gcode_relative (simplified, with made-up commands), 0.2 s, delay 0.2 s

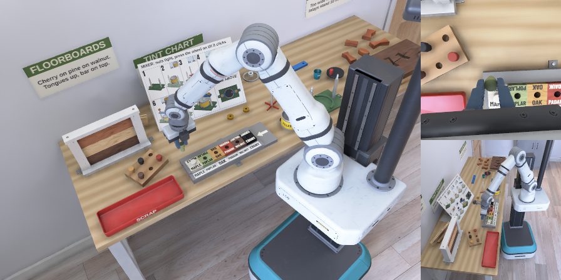R 315 -444 114, -3 -19 -98, -99 15 0, 22. Base. Camera 740 399 1119, -38 -57 -73, -76 64 -10

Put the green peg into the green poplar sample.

G91 G1 X-14.8 Y19.6 Z-11.0 A-0.3 B0.0 C3.3 S0.2
